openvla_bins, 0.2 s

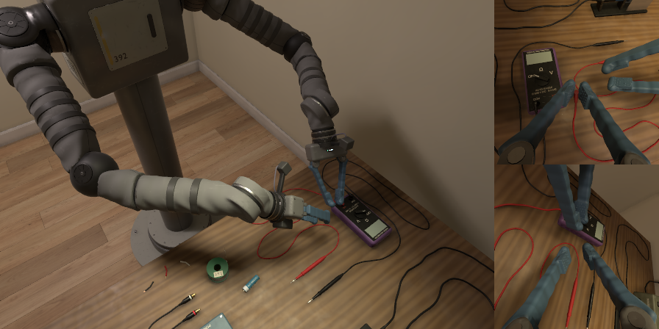R 183 134 826, 75 24 62, 66 -15 -74, 22. L 233 97 865, 19 98 11, -97 20 -16, 6. Camera 798, -1 -66 -75

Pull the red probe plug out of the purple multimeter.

95 137 120 164 120 162 64 113 135 124 127 146 148 0
